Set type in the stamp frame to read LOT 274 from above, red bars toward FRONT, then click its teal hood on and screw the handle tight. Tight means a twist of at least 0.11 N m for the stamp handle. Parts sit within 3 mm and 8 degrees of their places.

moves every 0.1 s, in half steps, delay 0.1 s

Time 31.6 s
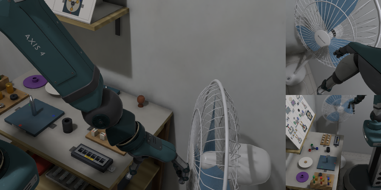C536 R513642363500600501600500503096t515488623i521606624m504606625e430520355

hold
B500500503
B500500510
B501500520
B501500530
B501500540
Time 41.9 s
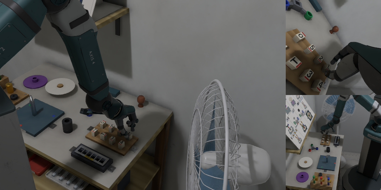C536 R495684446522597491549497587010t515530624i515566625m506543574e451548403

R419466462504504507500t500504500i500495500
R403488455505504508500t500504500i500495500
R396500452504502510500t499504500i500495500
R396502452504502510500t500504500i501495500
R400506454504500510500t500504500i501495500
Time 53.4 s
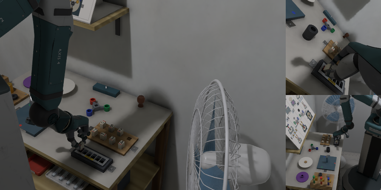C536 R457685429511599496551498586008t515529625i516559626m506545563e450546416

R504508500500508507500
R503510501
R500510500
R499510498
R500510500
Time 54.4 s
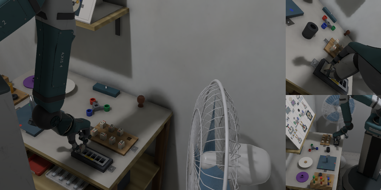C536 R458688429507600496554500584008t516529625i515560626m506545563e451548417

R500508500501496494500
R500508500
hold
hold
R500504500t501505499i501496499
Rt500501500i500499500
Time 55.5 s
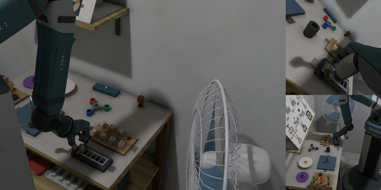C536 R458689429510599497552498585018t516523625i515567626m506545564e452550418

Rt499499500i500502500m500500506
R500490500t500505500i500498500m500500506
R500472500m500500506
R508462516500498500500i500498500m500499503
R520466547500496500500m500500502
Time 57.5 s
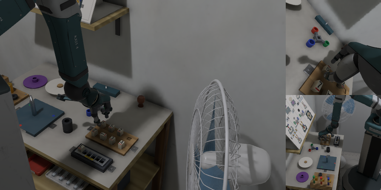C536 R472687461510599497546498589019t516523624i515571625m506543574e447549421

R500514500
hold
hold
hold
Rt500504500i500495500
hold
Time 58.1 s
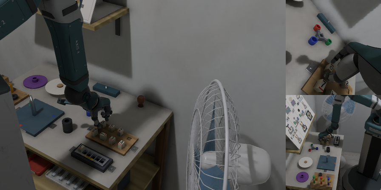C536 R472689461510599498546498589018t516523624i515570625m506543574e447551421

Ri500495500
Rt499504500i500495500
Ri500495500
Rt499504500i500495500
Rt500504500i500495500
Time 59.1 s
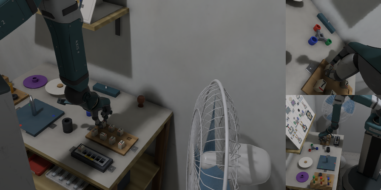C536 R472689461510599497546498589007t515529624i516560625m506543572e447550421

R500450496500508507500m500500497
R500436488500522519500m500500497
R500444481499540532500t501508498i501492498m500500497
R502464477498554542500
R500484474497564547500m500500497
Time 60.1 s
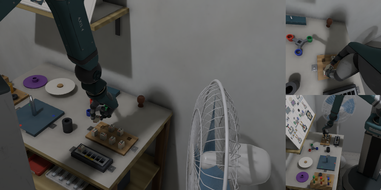C536 R469676450455589510588542521007t515530624i515560626m507544564e447535411

R496502467484576531500m500501499
R494500468482576528500
R493500467478576526500
R493500467477576524500
R490502466472576520500
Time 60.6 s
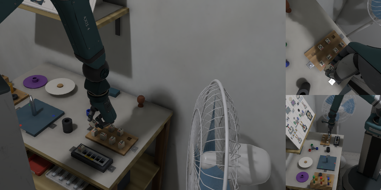C536 R467675443448580531567560457007t515530624i515560626m507545563e449535409

R488500470470576517500
R486498471466574514500
R486498471464574511500
R485498472459572507500
R486498474456572505500
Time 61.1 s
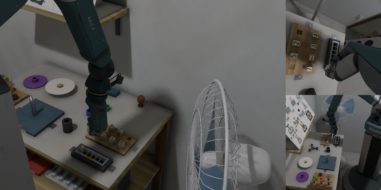C536 R464675435463585537516545412007t515530624i515560626m507545563e450537410

R487500475453570501500
R487500475450566496500
R485508476450562492500
R486522478449558490500
R491534482459544491500
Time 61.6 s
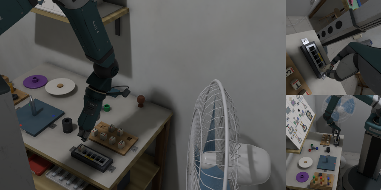C536 R461677428482598513462506408007t515530624i515560626m507545563e451546416

R496540490478522495500
R500536496
R499522498
R500510500
hold
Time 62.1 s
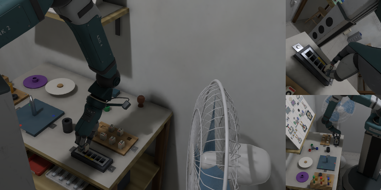C536 R461684426485599505453498412007t515530624i515560626m507545563e453554419

hold
hold
R499502503496502500500
R499506503493504500500
R499508503493504500500
R500510500
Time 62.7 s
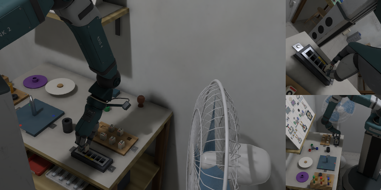C536 R461685426485599502452495413007t515530624i515560626m507545563e453557420

R499510498
R499510498
R500506500
hold
hold
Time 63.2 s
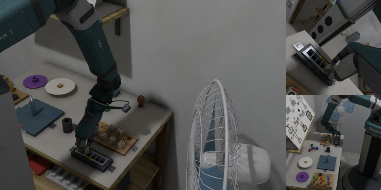C536 R461687426485599501451494413007t515530624i515561626m507545563e453558420

R500504500501502497500
R500506500501504494500
R500508500
R500504500501502497500
R500504500
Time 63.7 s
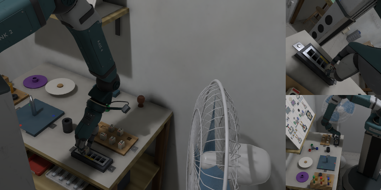C536 R461689426488599502450496414007t515530624i515561626m507545563e453558420

hold
hold
Rt502506499i501494498
Rt500502500i500498500
Rt500499500i500501500
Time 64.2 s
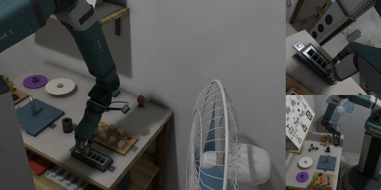C536 R461689426488599502449496414008t515530624i515561626m507545563e453558420

R500500500t500497500i500503500
Rt500495500i500505500
Rt501492500i500511500m500500502
Rt501496500i500508500m500499507
Ri500504500m500500506
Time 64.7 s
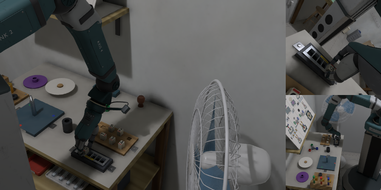C536 R461689426488599502449496414019t515523624i515570626m507544565e453558420

Rm500500506
Rm499500505
R500496500
R500480500501498502500
R503464501507494503500m500500502
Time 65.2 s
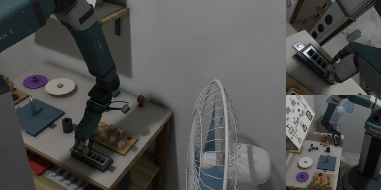C536 R461687426488599502450496414019t515523624i516571626m506544573e453557420

R513464501526476507500
R523474499545456512500
R528488499555442512500
R530496502555438508500
R528500506552436503500
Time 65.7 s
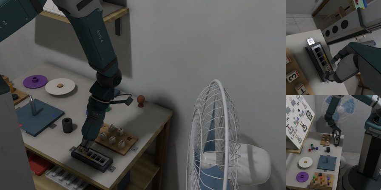C536 R466682427473591531484527405019t515523624i516571626m506544574e455545412

R528502506548432498500
R528502506545430493500
R526502507540428489500
R525502510535426485500
R525500510531426482500
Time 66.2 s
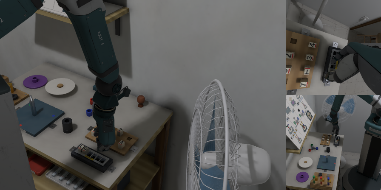C536 R472682430455580540541558430019t515523624i516571626m506544574e458540406

R525498510527424478500
R524500511523424476500
R524500511520424471500
R523500509516424469500
R521498510512426466500
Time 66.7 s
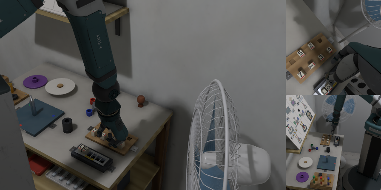C536 R479682432451584523584553485019t515523624i516571626m506544574e459539403

R519498512506426465500
R517498513504426462500
R516498511501428461500
R515498509499430458500
R514500510495430456500
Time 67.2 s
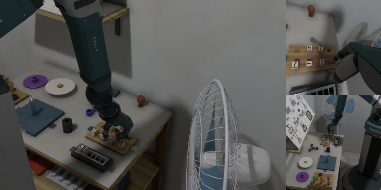C536 R485682433474597500587523544019t515523624i516571626m506544574e459539404

R514502510493430452500
R514504510491434452500
R513508509490442454500
R507514507491452460500
R503512505494472475500
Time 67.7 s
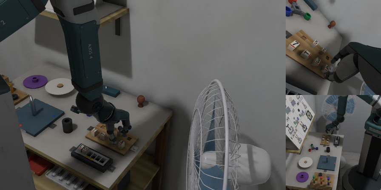C536 R489683435517598490555499584019t515523624i516571626m506544574e459544407

R501506502498488489500
hold
hold
R500510500
R500520500500500500500
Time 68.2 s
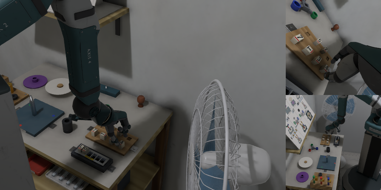C536 R490685436523597490550497586019t515523624i516571626m506544574e460546408

R500526500
R500522500
R500514500
hold
hold
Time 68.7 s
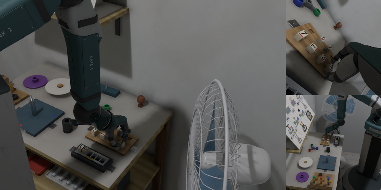C536 R490689436523597490550497586019t515523624i516571626m506544574e461550409

hold
Rt500505500i500494499
hold
Ri500494500
Rt500504500i500496500
Rt500504500i500496500
Rt500504500i500495500
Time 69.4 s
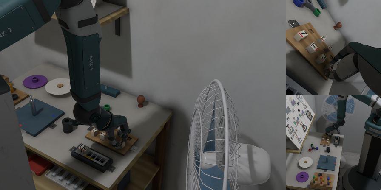C536 R490689436523597490550497586010t516529624i516564625m506544574e461550409

Rt500504500i500495500
Rt500502499i500497499m500500499
Rt500506498i501494498m500500497
Rt500508497i501494497
R500490500t500509498i501493498m500500497
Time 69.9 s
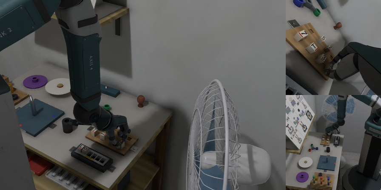C536 R490689436523597490550497586007t515530624i516561625m506544573e461550409

R500474500m500500497
R495456492m500500497
R482444478499500498500i501492498m500500497
R467450459
R450472439m500500497
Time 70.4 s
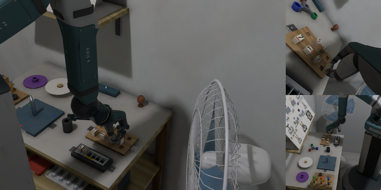C536 R488680433523597490550497586007t515531624i516562625m506544569e458540405

R443496429497502499500
R445512433
R460524452t501508498m500500497
R479532475499500498500
R495530492
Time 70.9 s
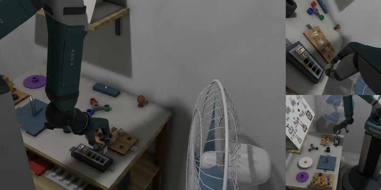C536 R475681418524596488551498586007t515531624i516561625m506544565e460543405

R502520499m500501498
R502510499
hold
hold
hold
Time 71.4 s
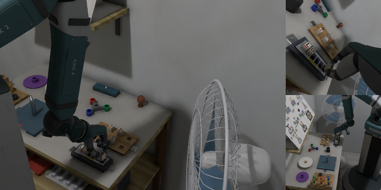C536 R475685418525596488551498586007t515531624i516561625m506545563e461546406

R500504500502502499500
R500508500503502498500
R500510500
R500510500502500499500
R500510500
R500510500
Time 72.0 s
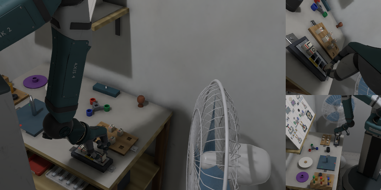C536 R475687418525596490552496586007t515531624i516561625m506545563e463550407

R500506500
hold
hold
R500502500503502501500
R500506500503504501500
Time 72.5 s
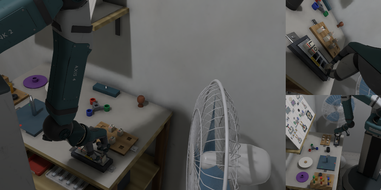C536 R475688418525596490552495585007t515531624i516561625m506545563e463551407

R500506500
R500506500
hold
hold
Rt501506499i501494499
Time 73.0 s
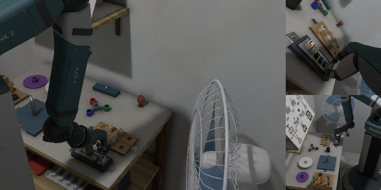C536 R475689418525596491553495585007t515531624i515561625m506545563e464552407

Rt500502500i500498500
Rt500499500i500501500
Rt500497500i500504500
Rt500495500i500505500
Rt500492500i500509500m500499505
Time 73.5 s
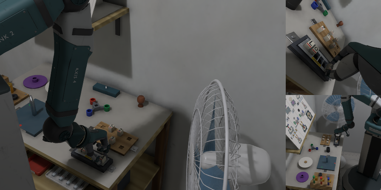C536 R476689418525596491553495585012t515528625i516565626m506545563e463552407

Rt500492500m500499504
Rt501495500i500504500m500499508
Rt501500500m500499507
Rt500502500m500500506
R500496500m500500502
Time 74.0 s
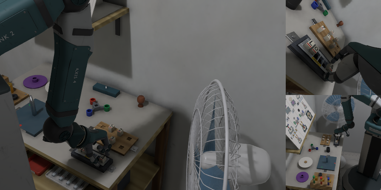C536 R476689418525596490553495585020t515522625i515571626m506543572e464552407

R500482500m500500502
R498466504501500502500
R490462530503498505500
R483470558505496508500
R477484583506496513500
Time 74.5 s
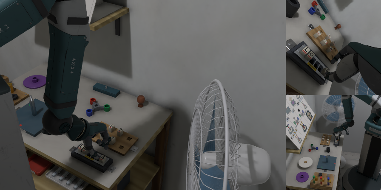C536 R474683422523597492552494585019t515523625i515571626m506543574e460546407

R472496594508496516500
R469500598506498517500
R470502595505498516500
R474508578506498513500
R480514555504500510500
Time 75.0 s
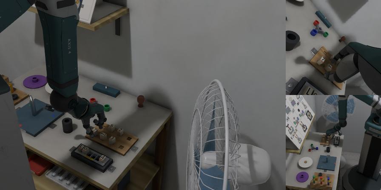C536 R467683446509600498551497586019t515523625i515571626m506543574e448543417

R488510529
hold
R497500502
hold
R500502500
R500512500
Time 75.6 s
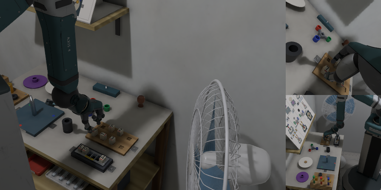C536 R465684450507600499551498586019t515523625i515571626m506543574e446544418

R500520500501502502500
R500524500501504502500
R502522499
R502514499
hold
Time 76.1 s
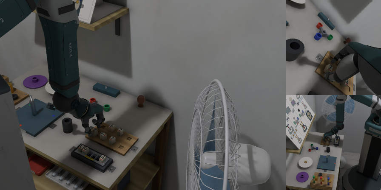C536 R466689450506600499552498585019t515523625i515571626m506543574e448549420

hold
hold
Rt500506500i500494500
hold
Ri500494500
Rt500505500i500494500
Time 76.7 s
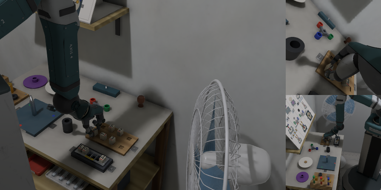C536 R466689450506600499552498585011t515528625i516566626m506543574e448549420

Rt500505500i500494500
Rt500505500i500493500
Rt500502499i500496499
Rt500506498i501493498m500500499
Rt501509497i502491497m500500497
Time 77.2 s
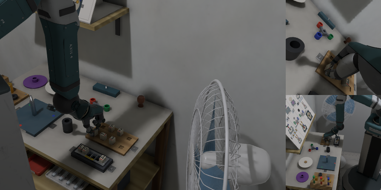C536 R466689450506600499552498585007t515530625i515561626m506543574e448549420

Ri501492497
R500488500t501510497i502491497m500500497
R500468500m500500497
R502452485499500498500i501491498m500500497
R506444458498498494500
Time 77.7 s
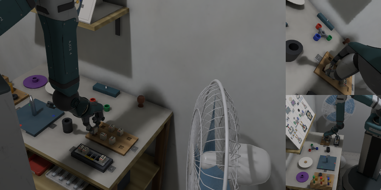C536 R466684449506600499552498585006t515531624i516561626m507543569e447544418

R512456429495498489500m500500497
R517478404490496485500
R519498396488498484500
R520508397488500484500i502490497m500500497
R516520421491500486500
